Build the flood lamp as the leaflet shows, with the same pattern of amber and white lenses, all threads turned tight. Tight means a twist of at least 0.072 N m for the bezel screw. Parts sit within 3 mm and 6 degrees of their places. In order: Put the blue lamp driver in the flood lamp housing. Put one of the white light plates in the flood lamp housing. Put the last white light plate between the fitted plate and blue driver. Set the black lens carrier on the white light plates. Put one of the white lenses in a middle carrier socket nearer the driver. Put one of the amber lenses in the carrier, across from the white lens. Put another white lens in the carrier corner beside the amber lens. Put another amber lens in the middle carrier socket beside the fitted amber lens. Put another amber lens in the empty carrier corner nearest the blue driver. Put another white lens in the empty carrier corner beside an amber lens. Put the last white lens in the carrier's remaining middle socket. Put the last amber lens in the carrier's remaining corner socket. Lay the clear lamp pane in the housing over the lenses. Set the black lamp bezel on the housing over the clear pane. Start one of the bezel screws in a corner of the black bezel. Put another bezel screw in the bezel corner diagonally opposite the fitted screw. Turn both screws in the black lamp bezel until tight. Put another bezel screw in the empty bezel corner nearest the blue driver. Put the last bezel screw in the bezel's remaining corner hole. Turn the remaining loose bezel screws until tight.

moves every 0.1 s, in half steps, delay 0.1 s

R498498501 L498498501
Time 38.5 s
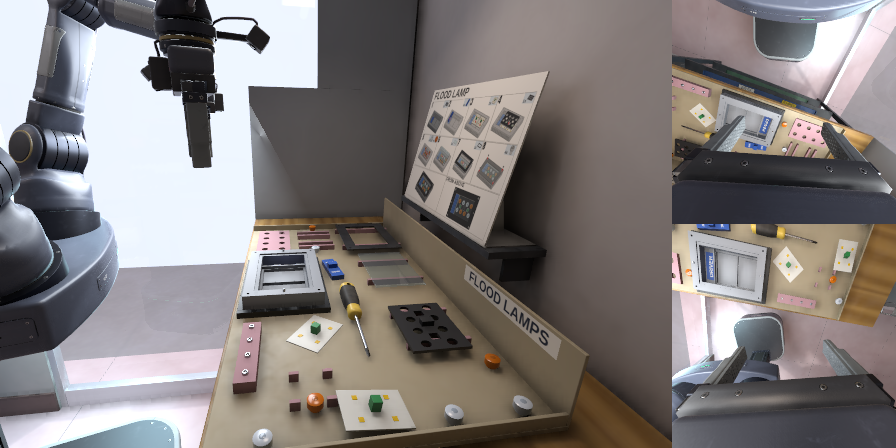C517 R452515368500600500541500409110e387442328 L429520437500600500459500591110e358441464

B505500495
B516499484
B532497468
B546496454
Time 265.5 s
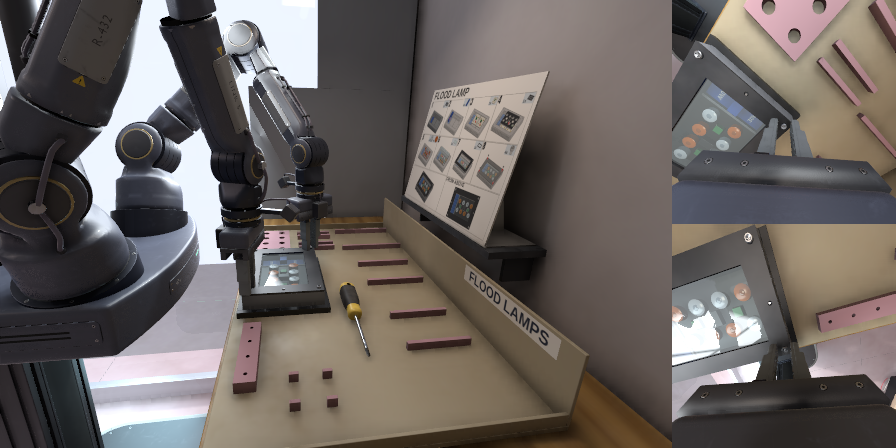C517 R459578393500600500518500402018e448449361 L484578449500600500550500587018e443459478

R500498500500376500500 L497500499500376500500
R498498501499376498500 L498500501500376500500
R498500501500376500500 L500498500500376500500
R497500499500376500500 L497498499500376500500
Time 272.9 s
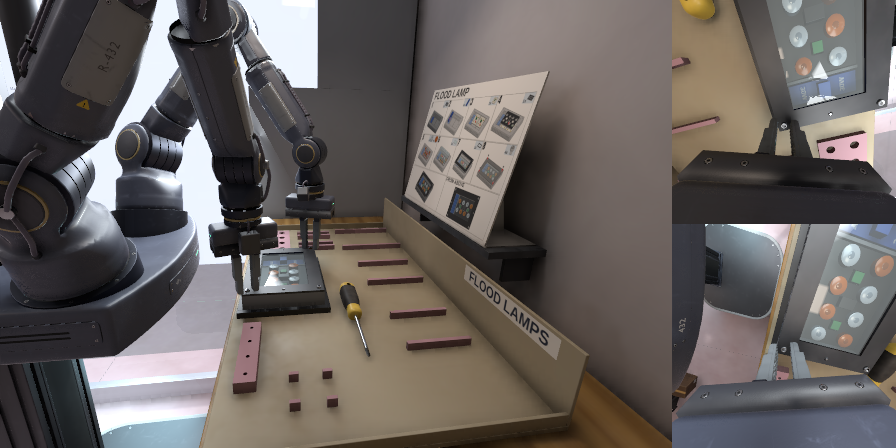C517 R459578393500600500574500567017e459457345 L484578449500600500400500496017e441454455

R498500501500378500500 L498498501500378500500e498502453
R498500501500376500500 L497498499500376500500
R498498501500380500483e519526473 L497498499500380500483
R497498499500398500500 L498500501500400500500
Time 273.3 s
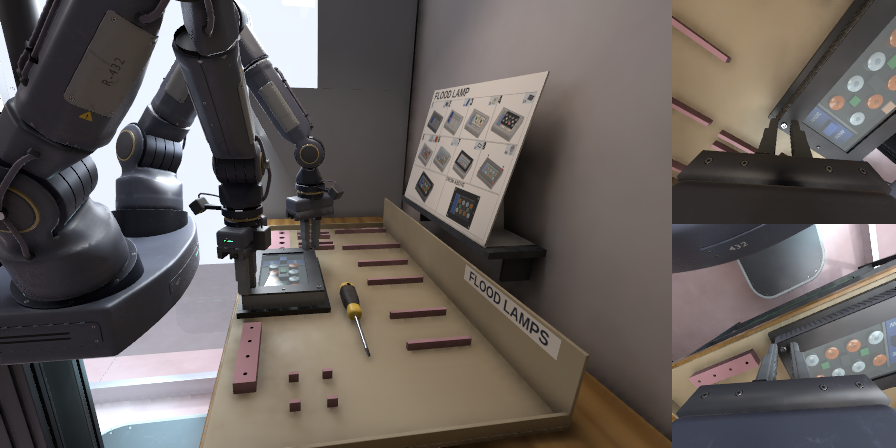C517 R459578393500600500496500600017e462462340 L484578449500600499439500421017e440455444

R499500498500426500500 L498500501500426500500
R498500501500460500500 L498498501500462500500
L498498501500486500500
hold
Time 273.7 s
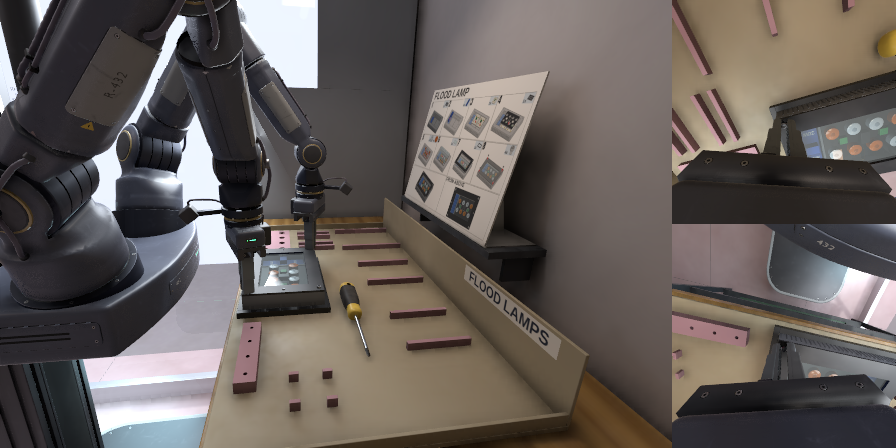C517 R459578393500600500452500588007e464464338 L484578449500600499480499402007e440455440

hold
hold
hold
R498500501500524500500 L497498499500524500500
R498500501500552500500 L497498499500552500500
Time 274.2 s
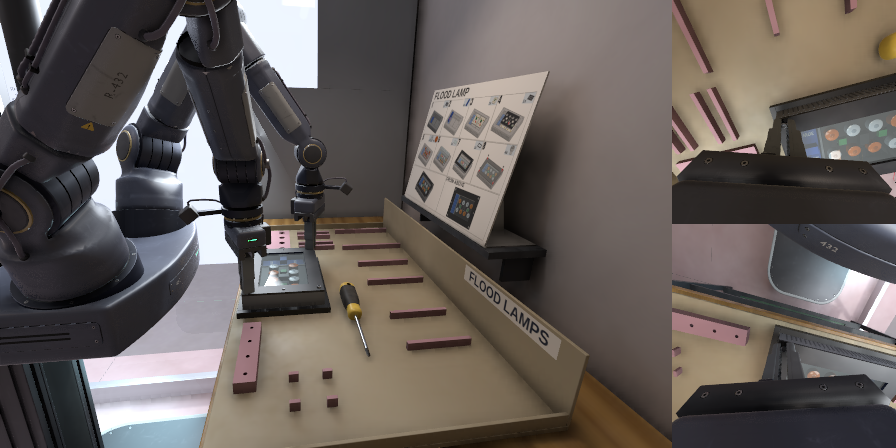C517 R459578393500600500457500590007e464464338 L484578449500600500475500403007e440455440

R498500501500584500500 L497500499500586500500
R498500501499608498500 L498500501500608500500
R498500501499618498500 L498500501500618500500
R498500501500620500500 L498500501500620500500
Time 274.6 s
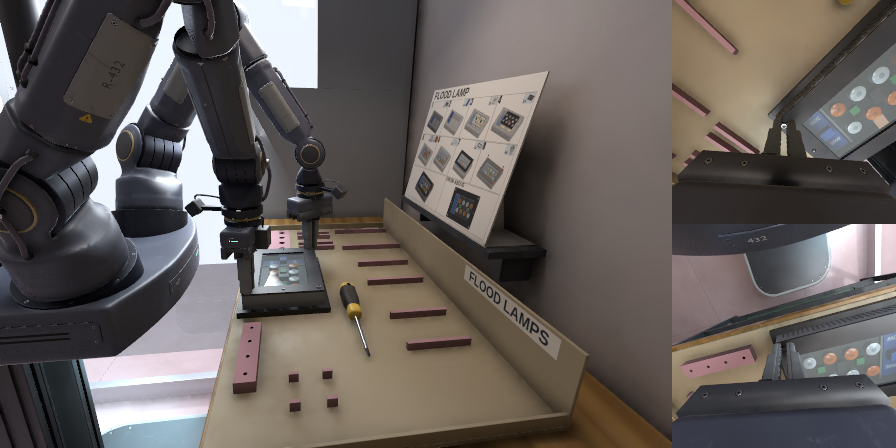C517 R459578393500600499525501597007e461460343 L484578449500600500418500443007e440454448

R498500501502620499500 L498500501500620500500
R498500501500622500500e485484521 L498500501500622500500
R498500501500624500500 L498500501498622501500
R498500501500620500500 L498500501498618501500
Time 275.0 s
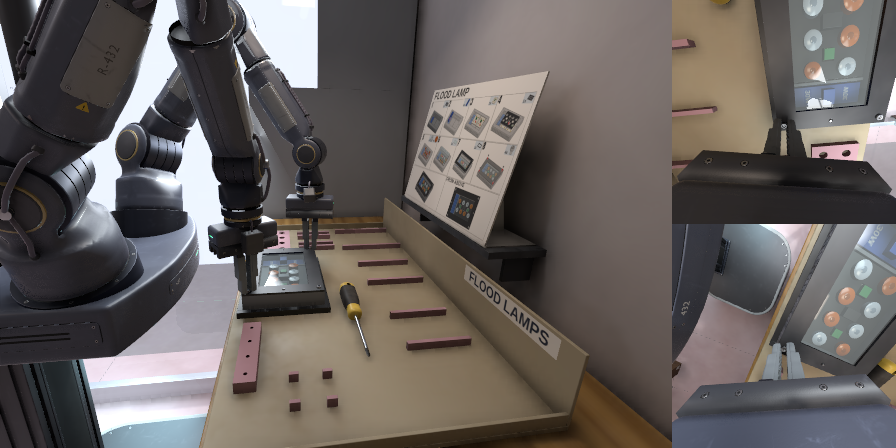C517 R459578393500600500589500545007e457456347 L484578449500600500403500524007e441455458

R498500501499622498500 L498500501500622500500
R498500501499620498500 L498500501500620500500
R498500501500620500500 L498500501500618500500
R498500501500622500500 L498500501500622500500
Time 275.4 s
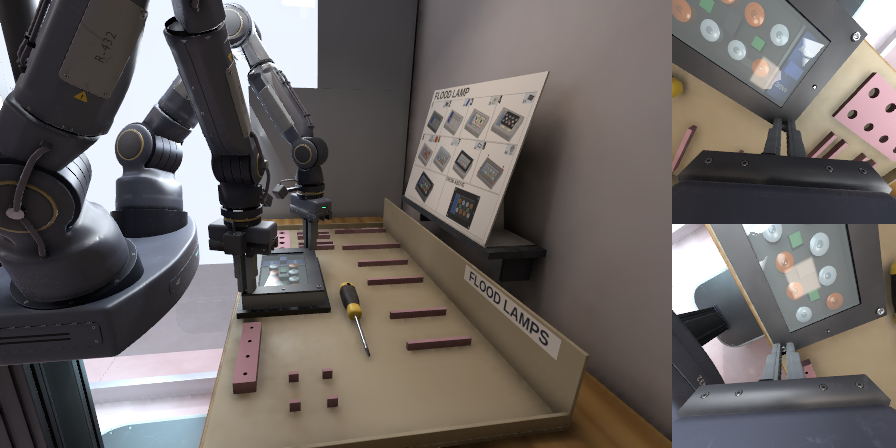C517 R459578393500600500592500460007e453452354 L484578449500600500456500590007e442456467

R498500501500618500500 L498500501500618500500
R498500501500620500500e484488528 L498500501500620500500
R498500501500622500500 L498500501500620500500
R498500501500620500500 L498500501500620500500e504520548
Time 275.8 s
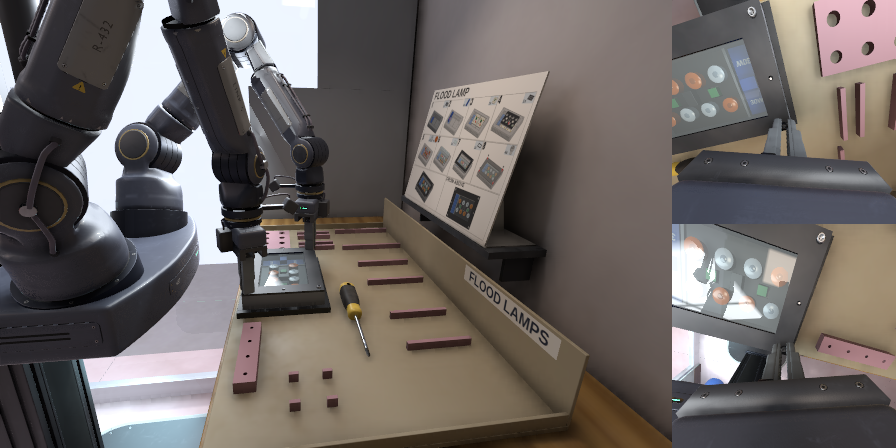C517 R459578393500600500520500402007e449449360 L484578449500600500549500587007e442459476

R498498501500494500500 L498498501500496500500
hold
hold
hold
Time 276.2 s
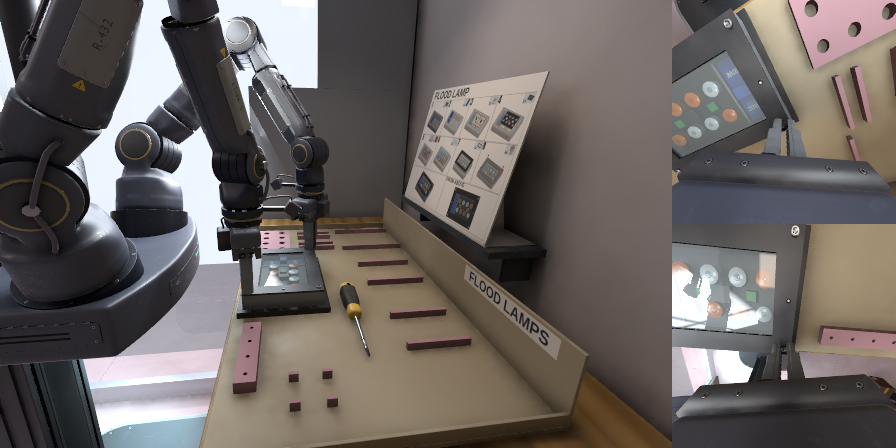C517 R459578393499600500532500405007e449449360 L484578449500600500538500593007e442459477

hold
L498500501500522500500
L498500501500550500500
L497500499500582500500
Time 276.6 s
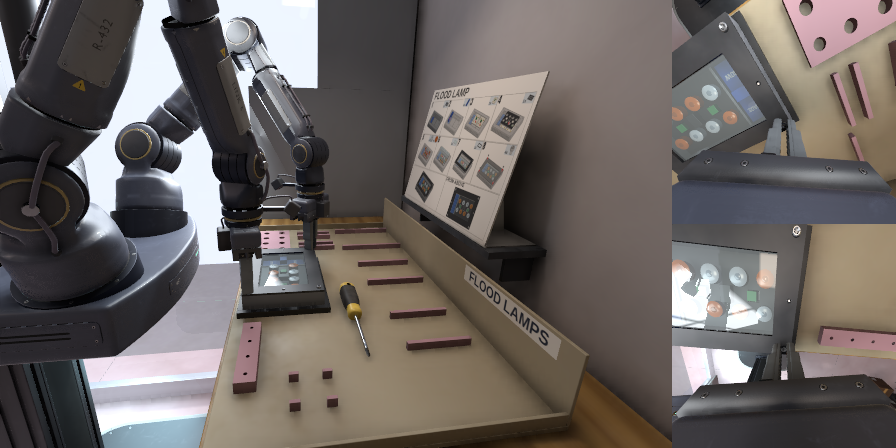C517 R459578393499600499533500405007e449449360 L484578449500600500552500585007e443460478

L497500499500606500500
L497500499500618500500
L497500499500616500500
R498498501 L498498501500476500500
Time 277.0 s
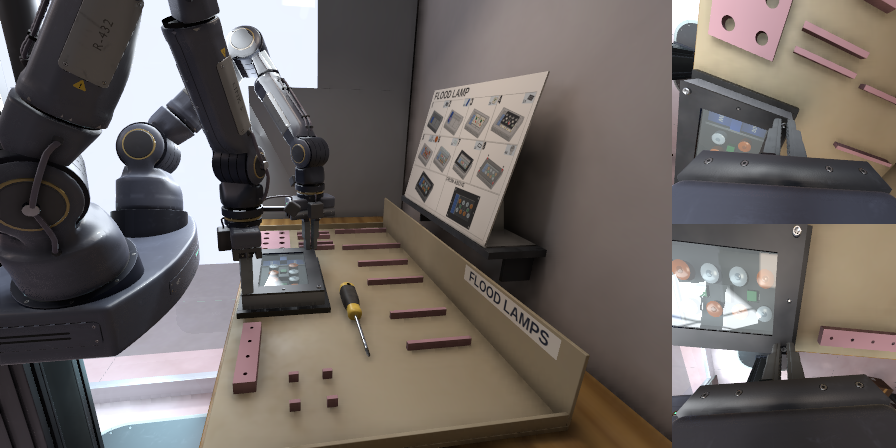C517 R459578393499600499533500406007e449449360 L484578449500600500597500524007e443463485

L497498499500430500500
hold
hold
hold
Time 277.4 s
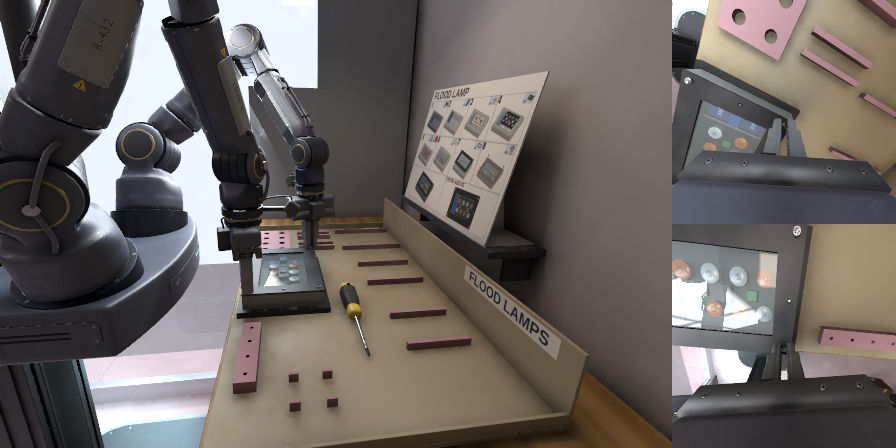C517 R459578393499600499533500406007e449449360 L484578449500600500585500552007e443462482

R498498501500528500500 L499498498500528500500
R498498501502556499500 L499500498500556500500
R498498501501576497500 L499500498497576499500
R498498501499582498500 L497500499497582499500
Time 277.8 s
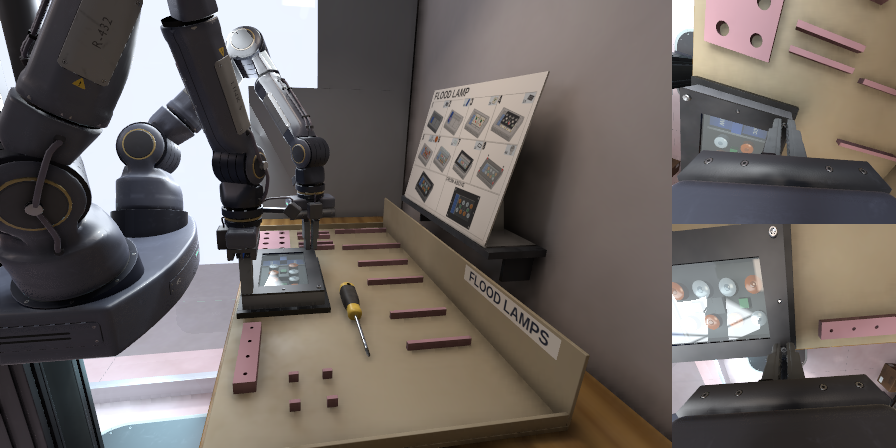C517 R459578393500600500501500400007e447448363 L484578448500600500597500523007e443463485

R498498501500584500500 L498500501500584500500
R498498501500584500500 L497500499502584499500
R498498501502574499500 L497500499500574500500
R498498501500562500510 L497500499500562500510
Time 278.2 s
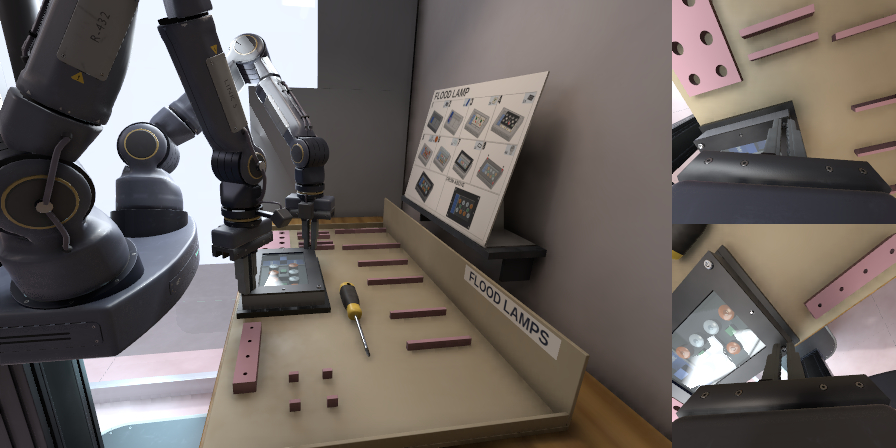C517 R459578393500600500442500418007e443447368 L484578448500600500592500461007e444466489

R498498501500548500500 L498500501500548500500
R500498500500532500500 L500500500500534500500
R499500498500518500500 L500500500500518500500
hold
